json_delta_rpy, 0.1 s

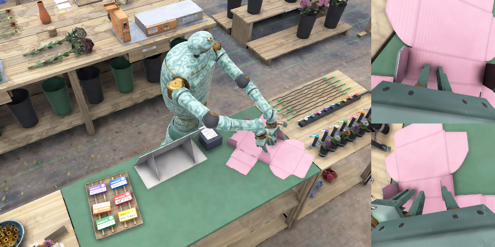R 664 -147 87, 39 20 -90, 1 -98 -21, 43. L 677 -27 19, 36 -17 -92, -13 -98 13, 20. Base. Camera 853 -1461 1632, -35 59 -73, 87 50 -1

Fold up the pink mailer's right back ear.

{"right": {"position": {"x": 1.2, "y": 7.2, "z": -13.3}, "rotation": {"roll": -1.1, "pitch": 0.0, "yaw": -0.5}}, "left": {"position": {"x": -0.3, "y": 0.3, "z": -0.2}, "rotation": {"roll": 0.1, "pitch": -0.1, "yaw": 0.0}}}
